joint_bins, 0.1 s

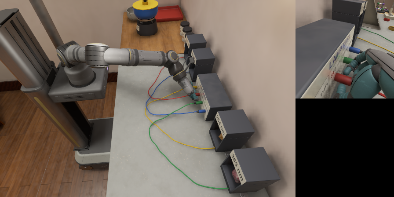R joints -130 -67 -118 82 64 -65 -30, 645 -210 32, 61 -4 -80, -6 -100 0, 11, tips 12 21 90, 15 54 91, 5 37 54. Torso joints 523. Base. Camera 419 -711 631, -1 65 -76, 100 -6 -6

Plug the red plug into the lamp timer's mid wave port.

129 130 129 130 129 127 128 47 128 128 128 128 128 128 128 128 129 128 128 128 128
